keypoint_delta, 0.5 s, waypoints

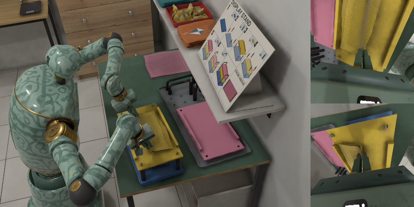R -101 1075 920, 29 91 28, -88 37 -30, 5. L -167 1077 1113, 41 91 -4, -87 38 -30, 4. Base. Camera 1237, -5 67 74, 100 7 0

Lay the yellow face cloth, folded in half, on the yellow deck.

R471513489512492506521491509 L472513490521491507512491504 B500500500
